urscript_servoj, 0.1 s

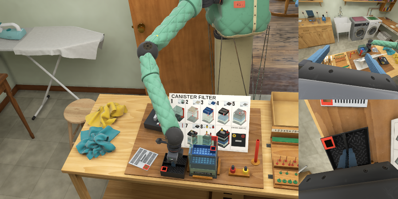R joints 76 46 -100 61 -94 70 125, 913 -547 48, -3 -10 -99, -95 30 0, 6. L joints 66 39 -26 133 -119 90 26, 666 133 705, 75 -51 -43, -61 -78 -14, 110. Torso joints 816. Base. Camera 1973 -524 1394, -76 -6 -64, 3 99 -14
servoj([1.3182, 0.8106, -1.7517, 1.0633, -1.6442, 1.2150, 2.1769]) # right
rq_move(242) # right
servoj([1.1534, 0.6781, -0.4489, 2.3221, -2.0737, 1.5626, 0.4535]) # left
rq_move(0) # left
set_torso([0.816])
set_base([0.000, 0.000, 0.0000])

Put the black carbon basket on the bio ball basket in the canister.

servoj([1.3329, 0.8273, -1.7478, 1.0769, -1.6434, 1.2300, 2.1713]) # right
rq_move(254) # right
servoj([1.1535, 0.6785, -0.4483, 2.3233, -2.0733, 1.5630, 0.4541]) # left
